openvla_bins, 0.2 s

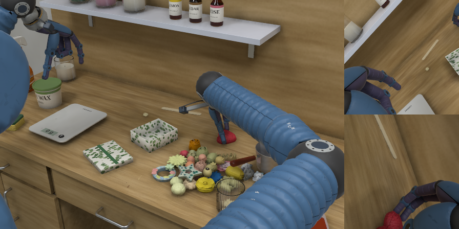R 162 59 1405, 27 85 45, 11 -49 87, 59, tips 15 4 143, 24 79 142, 6 77 142, -9 33 61. L -309 -134 1275, 3 88 47, -56 41 -72, 84, tips 15 27 139, 15 -111 142, 6 -34 81, -8 -31 71. Camera 743, -3 -88 -47

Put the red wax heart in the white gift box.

125 129 126 129 152 142 97 128 128 128 128 128 128 128 128 128 128 128 128 128 128 128 128 128 128 186 128 128 128 128 128 128 128 128 128 128 128 128
